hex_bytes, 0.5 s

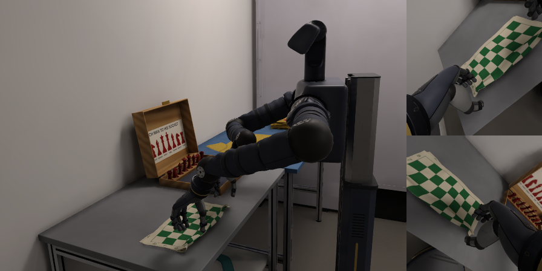R 54 532 1214, 10 99 -5, -93 11 36, 51, tips 15 14 124, 21 80 125, 4 81 125, -13 80 121, -28 82 110. L -53 534 978, 9 99 -6, 79 -11 -60, 51, tips 15 -14 124, 21 -80 125, 4 -80 125, -13 -80 121, -28 -82 110. Base. Camera 608, -1 24 97, 100 4 0

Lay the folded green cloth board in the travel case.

A16AA078277F797106753800800800800800800800800800800800800800800800A4671679586F7A8EFC763800800800800800800800800800800800800800800800800800800
